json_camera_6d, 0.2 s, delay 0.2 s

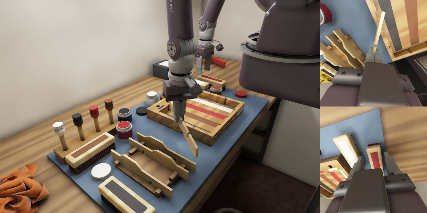R 220 -187 1073, 2 86 51, 69 -38 62, 62. L 60 33 675, 1 87 50, 98 -11 18, 5. Base. Camera 1276, -2 -87 -50
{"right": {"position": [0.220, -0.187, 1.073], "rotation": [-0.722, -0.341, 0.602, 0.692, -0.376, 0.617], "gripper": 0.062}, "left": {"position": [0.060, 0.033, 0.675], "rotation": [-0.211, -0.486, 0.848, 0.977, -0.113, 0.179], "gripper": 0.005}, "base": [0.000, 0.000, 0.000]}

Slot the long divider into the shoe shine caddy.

{"right": {"position": [0.220, -0.187, 1.073], "rotation": [-0.722, -0.341, 0.602, 0.692, -0.376, 0.617], "gripper": 0.062}, "left": {"position": [0.119, 0.006, 0.720], "rotation": [0.105, -0.498, 0.861, 0.994, 0.036, -0.100], "gripper": 0.000}, "base": [0.000, 0.000, 0.000]}
